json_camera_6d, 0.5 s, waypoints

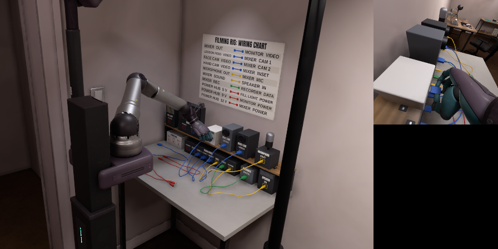R 120 92 1822, 26 76 59, 60 36 -72, 5, tips 12 34 106, 18 64 109, 6 44 63, -10 42 57, -20 38 54. Base. Camera 858, 5 -94 -34
{"arm": {"position": [0.120, 0.092, 1.822], "rotation": [0.758, -0.540, 0.365, 0.599, 0.357, -0.717], "gripper": 0.005, "thumb": [0.012, 0.034, 0.106], "index": [0.018, 0.064, 0.109], "middle": [0.006, 0.044, 0.063], "ring": [-0.010, 0.042, 0.057], "little": [-0.020, 0.038, 0.054]}, "base": [0.000, 0.000, 0.000]}

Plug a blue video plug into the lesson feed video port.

{"arm": {"position": [0.124, 0.091, 1.830], "rotation": [0.753, -0.545, 0.368, 0.607, 0.360, -0.709], "gripper": 0.000, "thumb": [0.021, 0.058, 0.088], "index": [0.025, 0.034, 0.087], "middle": [0.006, 0.044, 0.064], "ring": [-0.010, 0.042, 0.057], "little": [-0.020, 0.038, 0.055]}, "base": [0.000, 0.000, 0.000]}
